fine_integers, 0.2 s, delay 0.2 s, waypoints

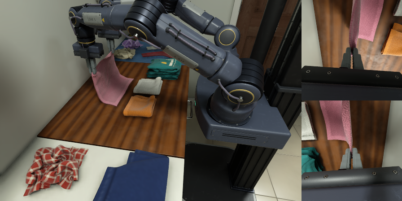R 639 -157 976, 4 0 -100, 100 0 4, 4. L 637 71 976, 4 0 -100, -100 0 -4, 4. Base. Camera 229 719 1349, 18 -78 -61, -98 -21 -3
63896,-15678,97594,21977,22065,469,412,63737,7144,97562,-22045,21950,-497,439,0,0,0

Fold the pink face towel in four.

69007,-15728,93698,21452,21541,1494,290,68943,7188,93603,-21466,21394,-1559,655,-51,0,0
